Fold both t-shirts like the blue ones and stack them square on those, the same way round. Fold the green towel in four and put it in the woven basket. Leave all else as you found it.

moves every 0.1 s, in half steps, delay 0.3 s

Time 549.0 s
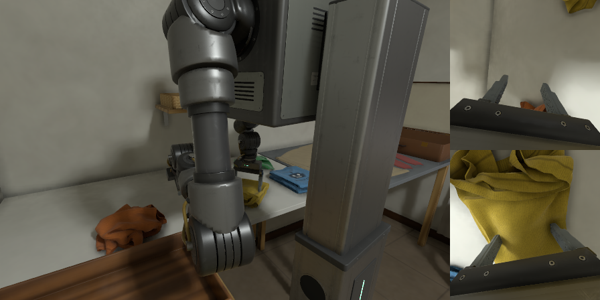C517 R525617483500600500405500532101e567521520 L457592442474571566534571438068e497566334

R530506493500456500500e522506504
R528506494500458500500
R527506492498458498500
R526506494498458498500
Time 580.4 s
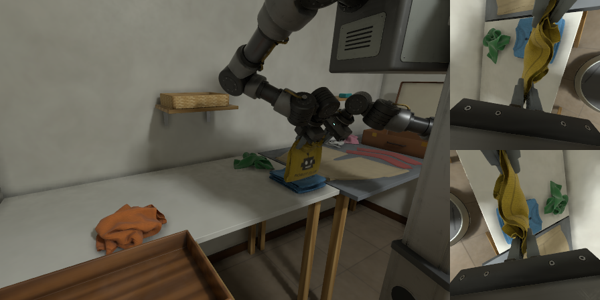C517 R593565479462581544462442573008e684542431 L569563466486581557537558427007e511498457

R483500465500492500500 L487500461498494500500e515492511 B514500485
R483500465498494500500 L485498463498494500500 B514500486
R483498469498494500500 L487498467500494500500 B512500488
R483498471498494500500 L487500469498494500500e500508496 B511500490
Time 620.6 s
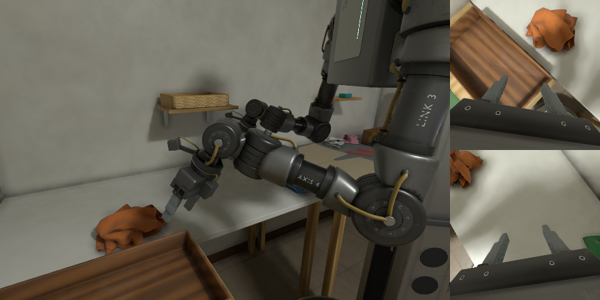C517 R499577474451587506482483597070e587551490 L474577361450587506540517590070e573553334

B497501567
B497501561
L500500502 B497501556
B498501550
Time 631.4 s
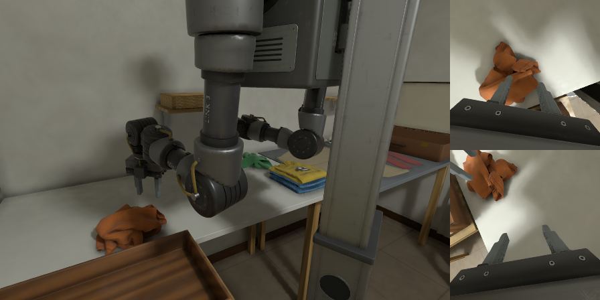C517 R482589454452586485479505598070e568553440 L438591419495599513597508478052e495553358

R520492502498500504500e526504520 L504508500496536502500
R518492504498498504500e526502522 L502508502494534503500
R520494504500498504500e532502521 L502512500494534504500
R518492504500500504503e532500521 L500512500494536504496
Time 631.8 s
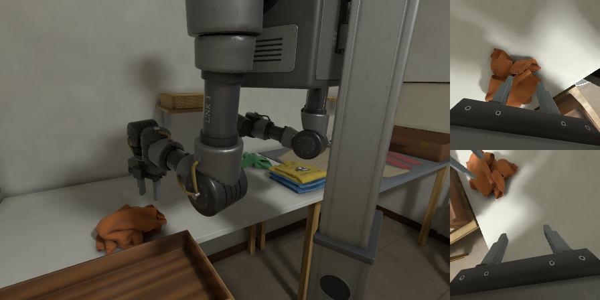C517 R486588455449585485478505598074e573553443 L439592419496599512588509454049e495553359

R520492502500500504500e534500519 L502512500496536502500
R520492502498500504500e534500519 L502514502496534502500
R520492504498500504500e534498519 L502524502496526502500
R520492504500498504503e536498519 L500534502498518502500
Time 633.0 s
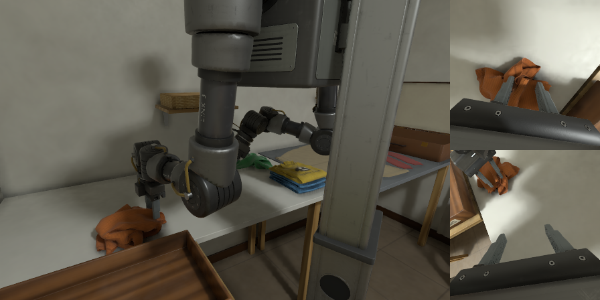C517 R496584457443581484477503597080e591552455 L439609420496600508564509423045e492553356

hold
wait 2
L500500502
hold
hold
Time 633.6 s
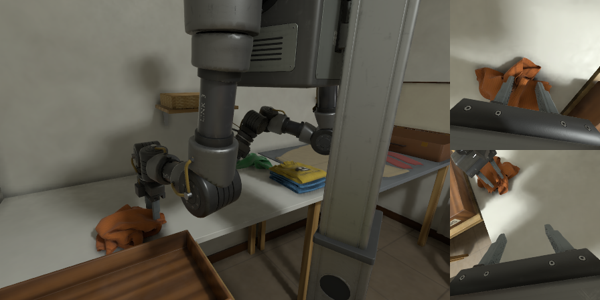C517 R496584457443581484477504597080e591552455 L439609420496600508564509423045e492553356

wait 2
L500500500500500500490
L500500500500500500490
L500500500500500500490
hold
L500500500500500500495
hold
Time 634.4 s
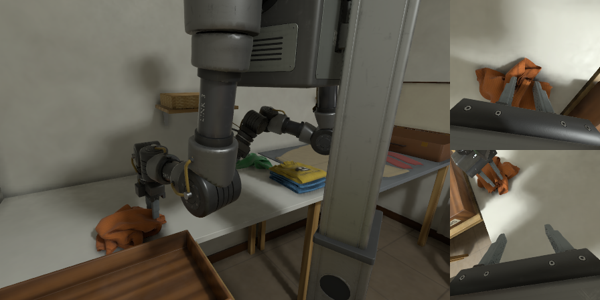C517 R496584457443581484477504597080e591552455 L439609420496600508564509423035e492553357

hold
hold
L498500500500500500492
hold
hold
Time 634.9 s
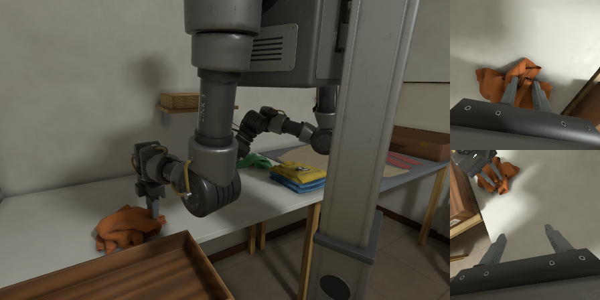C517 R496584457443581484477504597080e591552455 L439609420496600508564509423030e492553357

hold
L500500500500500500492
hold
hold
hold
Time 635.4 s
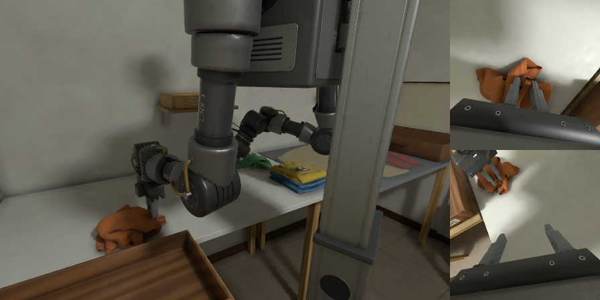C517 R496584457443581484477504597080e591552455 L439609420496600508564509423015e491553357

L500498502500500500495
hold
hold
hold
L500500500500500500495
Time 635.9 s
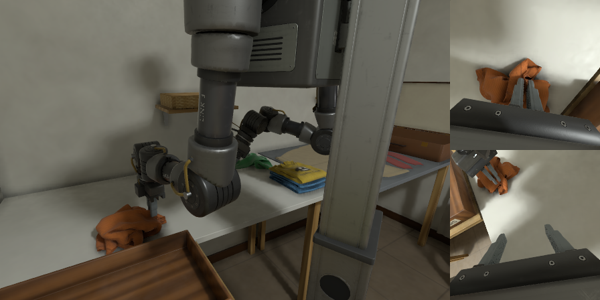C517 R496584457443581484477504597080e591552455 L439609420496600508564509423008e491552357

hold
hold
hold
hold
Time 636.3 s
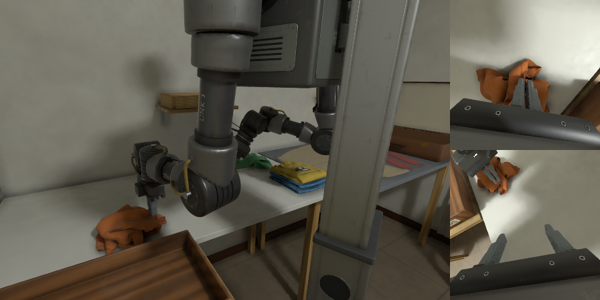C517 R496584457443581484477504597080e591552455 L439609420496600508564509423005e491552357

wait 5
R502500502506496501500e510500499 L496484502503496506500
R502498504514492503500e516498503 L494464504509492509500
R503498506522486504500e522496504 L491442509513490515500
R501496508527482506500 L489430511515486517500
R501494510529482506500 L485420513518484521500
R499492510529482506500 L483420515520484520500
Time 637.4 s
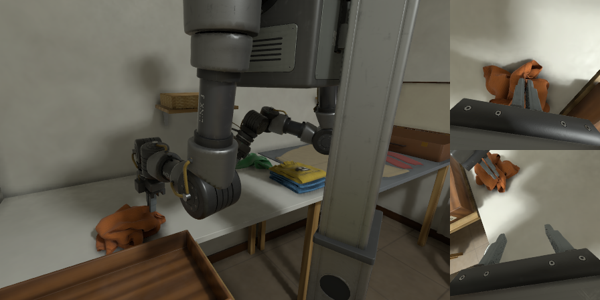C517 R496584458443581488472495596080e594552455 L438603421490599513566516427005e492553354

R497490512529482506500 L481418516520488520500
R497490512529482506500 L479418518520490520500
R497488514529482506500 L480416522520494522500
R495486516529482506500 L478414526522498524500
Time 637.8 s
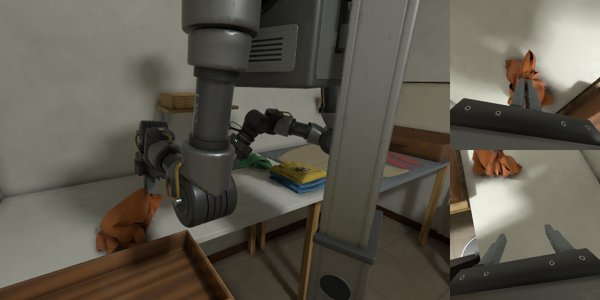C517 R496583460441581496460475588080e598551449 L435586424474594523570535437005e487553347

R493484517531482505500 L476412528522500524500
R493484517531482505500 L474412528522502524500
R494482519530482503500 L474412530522502524500
R492482519528482504500 L475412532522502524500
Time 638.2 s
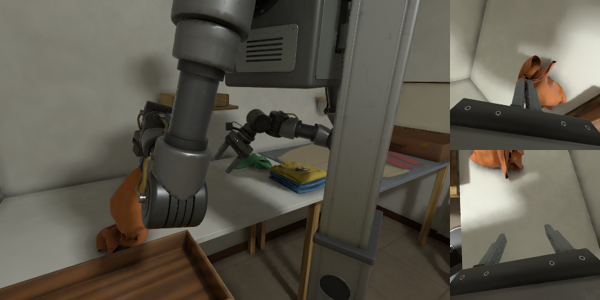C517 R495580463438578504450457575080e601550440 L430569429458584535564555446005e472550339

R492482521529482506500 L475412532520500524500
R492480521529482506500 L475412532520500522500
R492480521531482505500 L478412530520500522500
R492480519531482505500 L482412528520502522500e387380536
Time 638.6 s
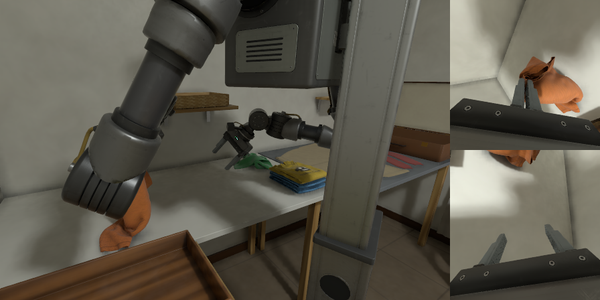C517 R494577466435575511443442558080e600549432 L425550435445569547552572455005e443535336

R492480519529482506500 L480412524518502523500e415394535
R490478521529482506500 L484412523518502519500e450430530
R490478521529482506500 L484410523515502517500e466446525
R490476521527482508500 L484406523515504517500e470448521
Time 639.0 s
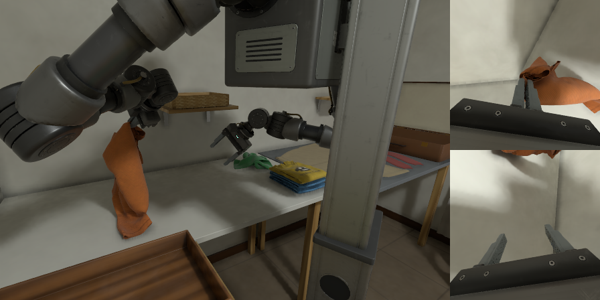C517 R492573470430570517439430537080e600548429 L421532440435552556540585466005e421513343

R488476521519486516500 L486406521516504519500e472446524
R486474521512488525500 L486406519516502519500e472446526
R484470523507488532500 L486406521516502519500e476446524
R484466523505488534500 L488406521516502519500e478446524
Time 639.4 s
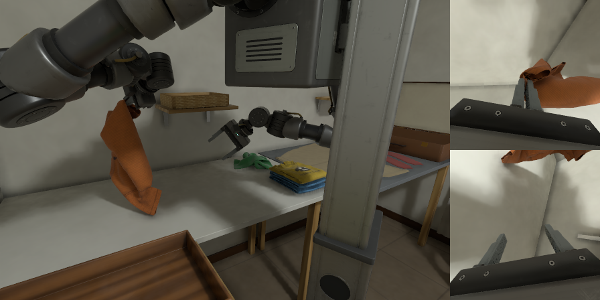C517 R489568474424561520441421516080e602548434 L417514445431538562528593475005e415502347

R480462524505488534500 L488404519518504519500e478442524
R478458524505488534500 L489406517517504517500e480440522
R476456526505490532500 L489404515515504517500e482438520
R478458526505490530500 L491410515515502517500e486438523
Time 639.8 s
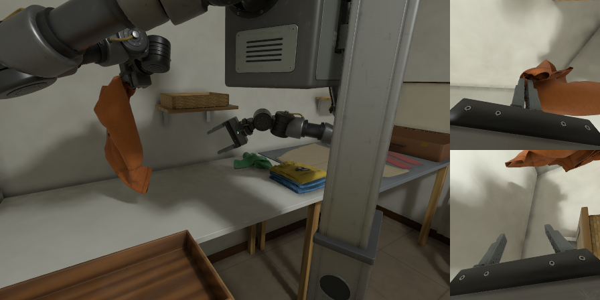C517 R486561479411542516459409508080e608548447 L415495449429522567516598485005e410492352

R482464522506492526500 L493424513513502515500e490444521
R487476517504494520500 L497448510509502511500e493458515
R495488508 L498472504e496478504
R498494502 Le498492502
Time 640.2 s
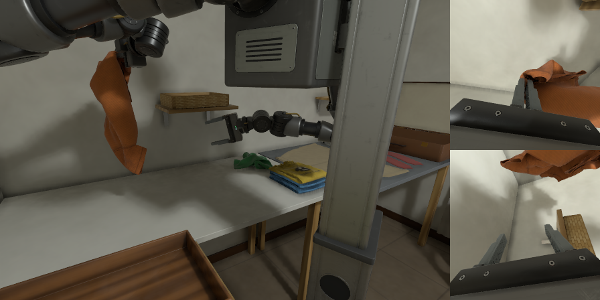C517 R481553484403522510478402503080e608548456 L413477452429506570505600496005e407479356

hold
hold
hold
hold
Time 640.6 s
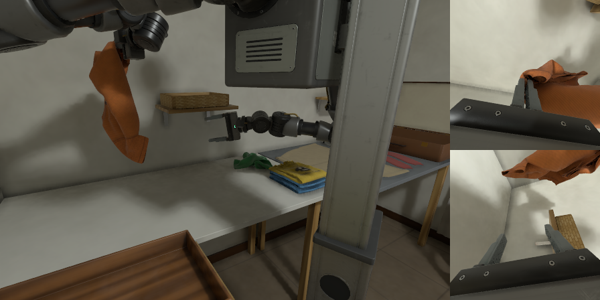C517 R480551485402518509482402502080e608548458 L412474453429504570502600497005e406477357

hold
hold
hold
hold
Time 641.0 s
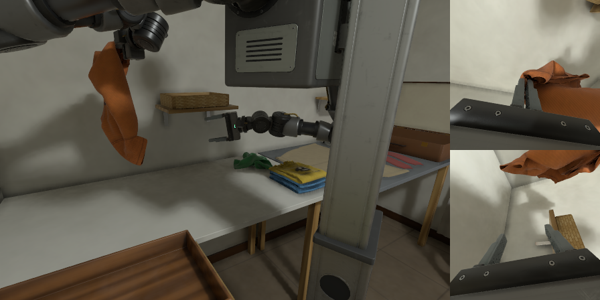C517 R480551485402518509482402502080e608548457 L412474453429504570502600497005e406477357

hold
hold
hold
hold
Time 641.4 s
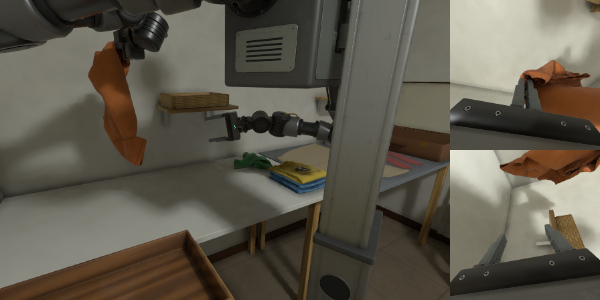C517 R480551485402518509482402502080e608548457 L412474453429504570502600497005e406477357

hold
hold
hold
hold
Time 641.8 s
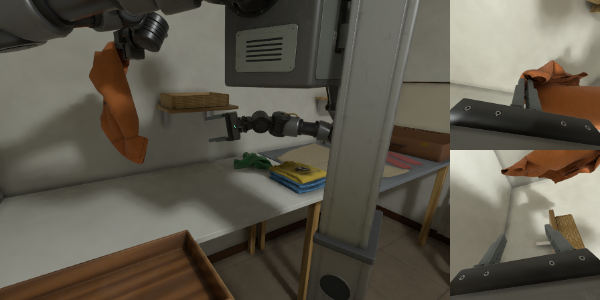C517 R480551485402518509482402502080e608548457 L412474453429504570502600497005e406477357

hold
hold
hold
hold
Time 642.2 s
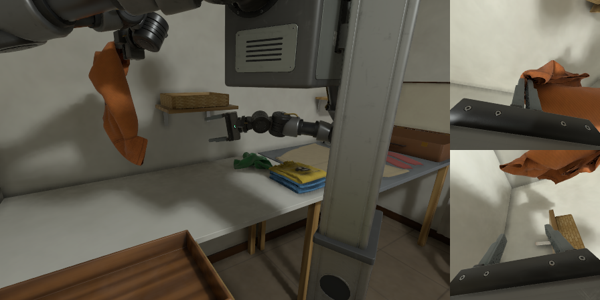C517 R480551485402518509482402502080e608548457 L412474453429504570502600497005e406477357

hold
hold
B494500495
B482500485
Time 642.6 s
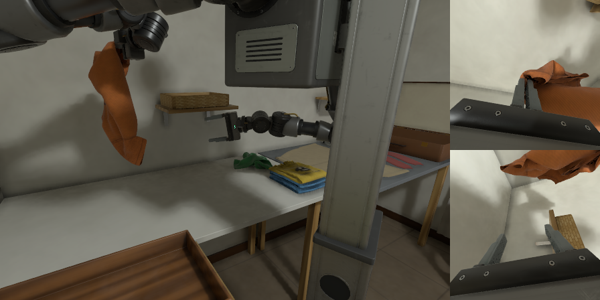C517 R480551485402518509482402502080e608548457 L412474453429504570502600497005e406477357

B468501472
L514492495 B456502461
R514494495 B446502453
B439503449
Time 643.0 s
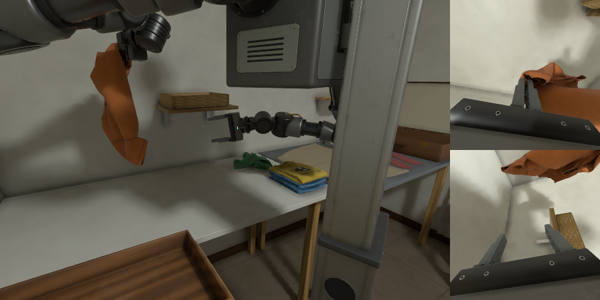C517 R488552484403518513482402503080e615548451 L418475455432504573503600497005e411477358

B436503446
R498500500 L498500498 B435503445
B439503449
B446502454
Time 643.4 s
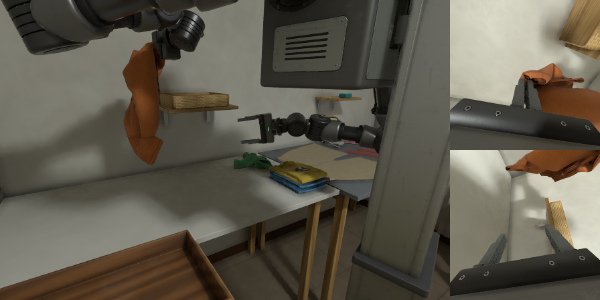C517 R523551476405518527483402505080e643548426 L450474457443504582502600497005e426477364

B455502463
R494502503 B467501473
B481501484
R490502503 L490504505
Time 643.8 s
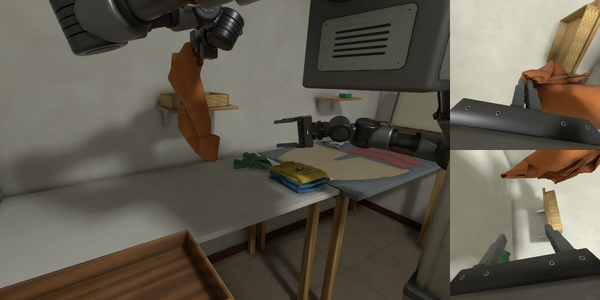C517 R553551464410517540484402507080e664548399 L479474455454503589501600497005e442477366

L490504505
hold
hold
hold
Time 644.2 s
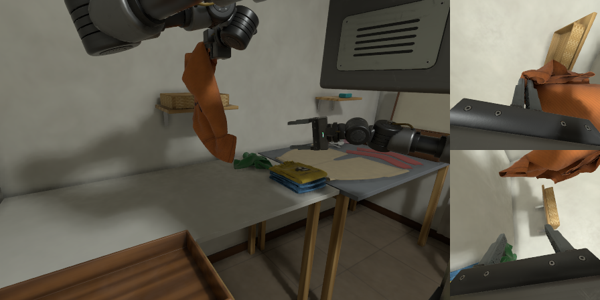C517 R558551461411518542484402508080e668548392 L483474454457504590501600497005e445477366

hold
hold
R498502502
hold
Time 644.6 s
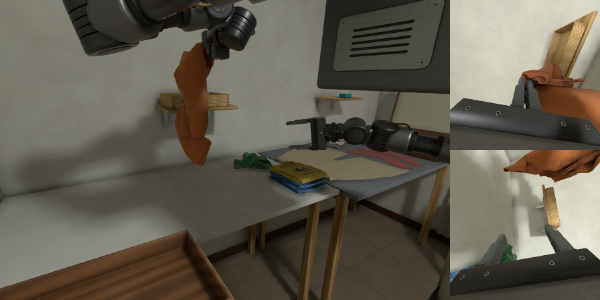C517 R558551461411518542484402508080e668548392 L483474454457503590501600497005e445477366

hold
L502498498
hold
hold
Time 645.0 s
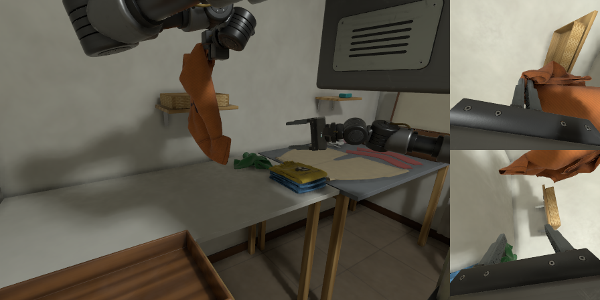C517 R558552462411518542484402508080e668548392 L483474454457504590502600497005e445477366

hold
hold
hold
hold
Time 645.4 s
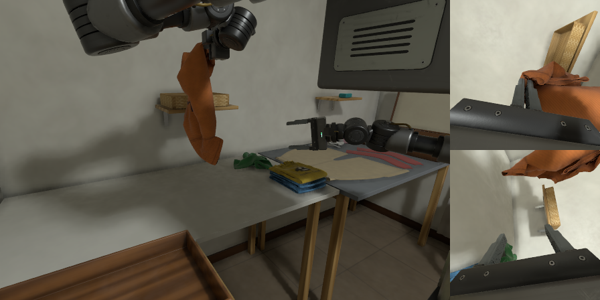C517 R558551462411518542484402508080e668548392 L483474454457504590501600497005e445477366

hold
hold
hold
hold
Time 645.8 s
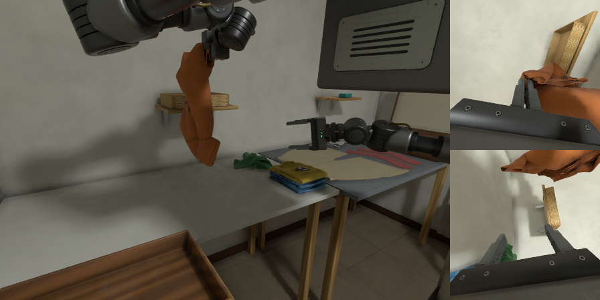C517 R558551462411518542484402508080e668548392 L483474454457504590501600497005e445477366

hold
hold
hold
hold
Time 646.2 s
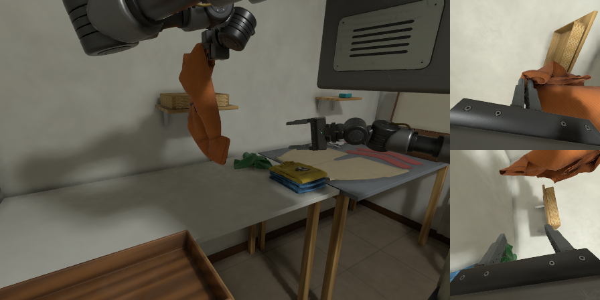C517 R558551462411518542484402508080e668548392 L483474454457504590501600497005e445477366

hold
hold
hold
hold
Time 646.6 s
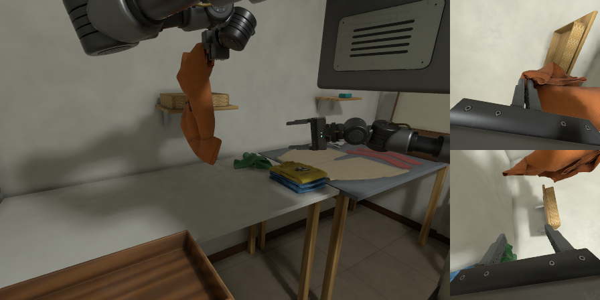C517 R558551462411518542484402508080e668548392 L483474454457504590501600497005e445477366

hold
hold
hold
hold
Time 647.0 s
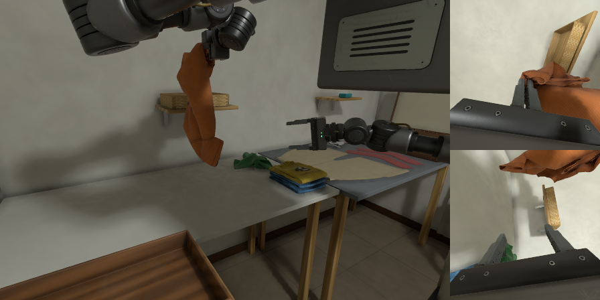C517 R558551462411518542484402508080e668548392 L483474454457504590501600497005e445477366

hold
hold
hold
hold
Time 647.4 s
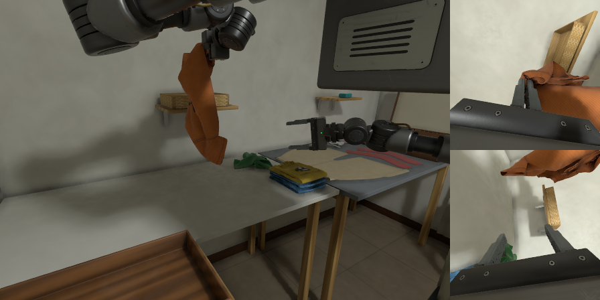C517 R558551462411518542484402508080e668548392 L483474454457504590501600497005e445477366

hold
hold
hold
hold
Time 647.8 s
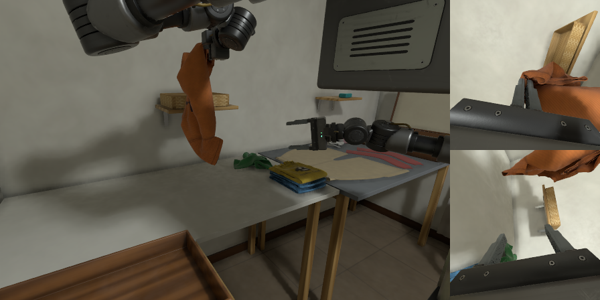C517 R558551462411518542484402508080e668548392 L483474454457504590501600497005e445477366

hold
hold
hold
hold
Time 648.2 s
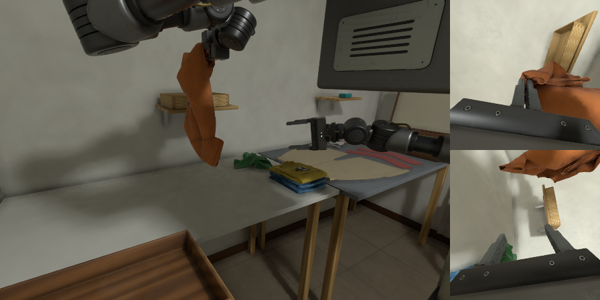C517 R558551462411518542484402508080e668548392 L483474454457504590501600497005e445477366

hold
hold
hold
hold
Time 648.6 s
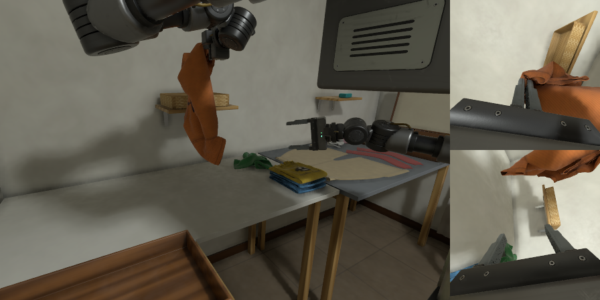C517 R558551462411518542484402508080e668548392 L483474454457504590501600497005e445477366

hold
hold
hold
hold
